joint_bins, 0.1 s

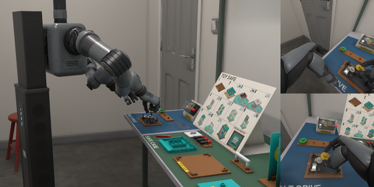R joints -3 80 -48 135 -2 -56 129, 428 -245 59, 21 36 -91, 79 -61 -6, 14, tips 16 25 123, 25 66 125, 6 45 67, -13 42 59. L joints 49 21 -96 118 0 -103 162, 387 -111 90, 32 -48 -81, -77 -63 7, 96, tips 17 13 122, 29 -106 123, 6 -107 125, -18 -107 121. Torso joints 637. Base. Camera -514 -1567 508, 54 82 -21, 84 -55 0

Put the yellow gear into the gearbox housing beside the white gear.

126 125 126 125 123 129 128 0 128 128 128 128 128 128 128 128 128 128 128 128 128 128 128 128 128 128 128 255 128 128 128 128 128 128 128 128 128 128 128 128 128 128 128 128
